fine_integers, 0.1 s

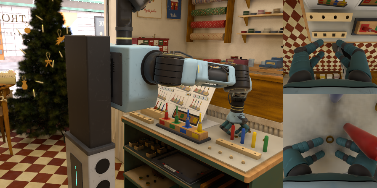R 584 -182 2, 0 0 -100, -87 50 0, 25, tips 19 -21 109, 19 20 109, -19 20 109, -19 -20 109. L 370 281 195, 0 -1 -100, 0 -100 1, 30, tips 18 23 131, 19 -23 131, -19 -23 131, -19 23 131. Base. Camera -482 -802 481, 60 77 -23, 79 -61 1
58367,-18161,162,15760,-27148,-35,2481,1860,-2073,10885,1857,2028,10898,-1857,2026,10892,-1857,-2041,10881,37005,28138,19490,31345,49,12,3015,1807,2300,13058,1857,-2335,13111,-1857,-2261,13126,-1857,2280,13117,0,0,0

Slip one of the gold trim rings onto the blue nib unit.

58344,-18129,-94,15759,-27140,-41,1878,1860,-1577,10877,1857,1523,10889,-1857,1521,10883,-1857,-1546,10873,37077,28133,19456,31341,49,-2,3003,1807,2377,13054,1857,-2325,13116,-1857,-2236,13118,-1857,2309,13124,-6,-9,-2
